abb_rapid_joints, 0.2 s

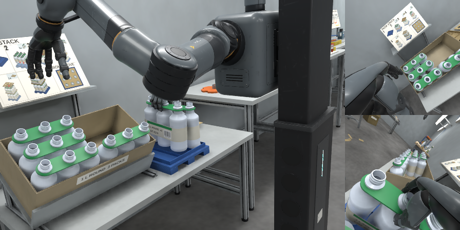R joints 45 45 -42 86 92 -67 -56, 609 -122 274, 6 5 -100, 4 100 6, 38, tips 16 18 123, 26 74 125, 6 71 124, -15 77 120. L joints -40 74 69 120 93 -84 7, 381 529 562, 0 0 -100, -100 0 0, 96, tips 17 13 122, 29 -106 123, 6 -107 125, -18 -107 121. Torso joints 658. Base. Camera -445 957 669, 65 -70 -28, -75 -66 -9
T_ROB_R: MoveAbsJ [45.0,45.0,-41.7,86.0,92.2,-67.5,-56.0], vmax, fine, tool0;
T_ROB_R: g_MoveTo 38.5;
T_ROB_R: Set_thumb [16.3,17.6,122.8];
T_ROB_R: Set_index [26.0,74.2,124.5];
T_ROB_R: Set_middle [5.6,70.9,124.1];
T_ROB_R: Set_ring [-15.3,76.7,120.3];
T_ROB_L: MoveAbsJ [-40.4,73.7,68.9,120.2,92.5,-83.8,7.4], vmax, fine, tool0;
T_ROB_L: g_MoveTo 96.0;
T_ROB_L: Set_thumb [16.9,12.7,121.9];
T_ROB_L: Set_index [29.1,-106.0,123.5];
T_ROB_L: Set_middle [5.6,-107.0,124.6];
T_ROB_L: Set_ring [-18.0,-107.0,121.0];
Set_torso [658.1];
Set_base [0.0,0.0,0.0];

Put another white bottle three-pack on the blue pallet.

T_ROB_R: MoveAbsJ [45.0,45.1,-41.6,86.2,92.1,-67.5,-55.9], vmax, fine, tool0;
T_ROB_R: g_MoveTo 23.4;
T_ROB_R: Set_thumb [17.7,29.7,121.2];
T_ROB_R: Set_index [25.0,64.9,123.2];
T_ROB_R: Set_middle [5.6,68.7,123.1];
T_ROB_R: Set_ring [-15.3,75.8,120.5];
